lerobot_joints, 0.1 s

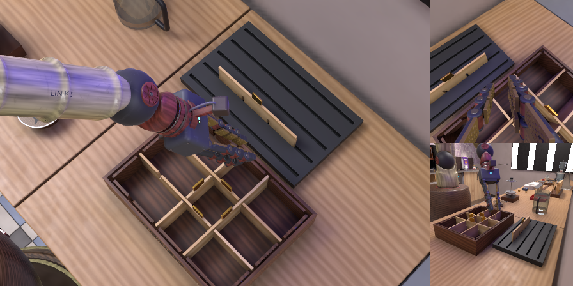R joints 31 -5 54 90 -58 15 -104, 533 -373 139, 33 -46 -83, -81 -59 1, 24. Torso joints 169. Base. Camera 181 -572 1148, 31 22 -92, 52 -86 -3
{"j1.pos": 31.0, "j2.pos": -5.0, "j3.pos": 54.1, "j4.pos": 90.5, "j5.pos": -58.1, "j6.pos": 15.2, "j7.pos": -103.6, "grip.pos": 18, "t1.pos": 169.2, "forward.pos": 0.0, "left.pos": 0.0, "turn_left.pos": 0.0}

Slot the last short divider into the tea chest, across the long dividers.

{"j1.pos": 23.6, "j2.pos": 0.1, "j3.pos": 55.3, "j4.pos": 80.1, "j5.pos": -54.4, "j6.pos": 30.1, "j7.pos": -89.9, "grip.pos": 18, "t1.pos": 169.2, "forward.pos": 0.0, "left.pos": 0.0, "turn_left.pos": 0.0}
